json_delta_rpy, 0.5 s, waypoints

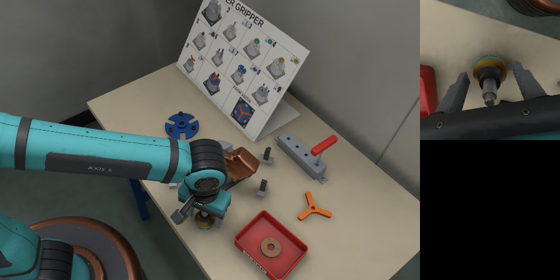R 489 -146 28, 0 0 -100, -63 77 0, 66. Camera 324 -507 840, 27 55 -79, 90 -44 0

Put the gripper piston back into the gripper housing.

{"arm": {"position": {"x": -0.4, "y": -0.2, "z": 34.3}}}
